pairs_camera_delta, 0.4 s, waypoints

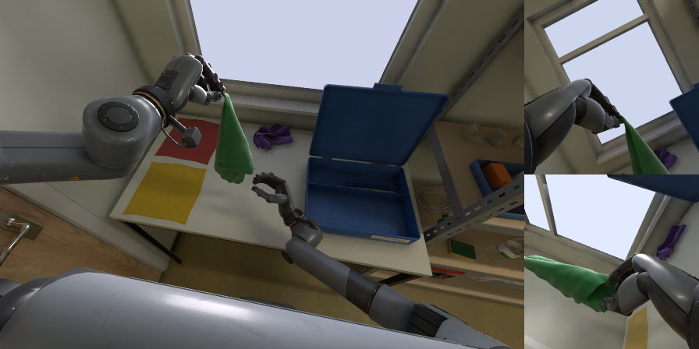R -12 28 677, -91 -35 -22, 18 -82 54, 22, tips 16 27 124, 25 66 125, 6 66 125, -14 66 121. L -94 -173 457, 36 -9 93, -12 98 14, 0, tips 17 -38 125, 24 -52 125, 6 -52 125, -13 -48 121. Base. Head 10 56. Camera 1579, 0 -56 -83

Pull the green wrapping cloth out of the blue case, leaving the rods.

R: position x=-101 y=-32 z=-66 rotation rx=-0.1 ry=-1.0 rz=+0.4 grip=+1 thumb thumb_x=+0 thumb_y=+0 thumb_z=+0 index index_x=+0 index_y=+0 index_z=+0 middle middle_x=+0 middle_y=+0 middle_z=+0 ring ring_x=+0 ring_y=+0 ring_z=+0 | L: position x=+0 y=+0 z=+0 thumb thumb_x=+4 thumb_y=-30 thumb_z=-13 index index_x=-2 index_y=+19 index_z=-8 middle middle_x=+0 middle_y=+10 middle_z=-5 ring ring_x=+0 ring_y=+0 ring_z=+0 | base forward=+0 left=+0 turn_left=+0.0
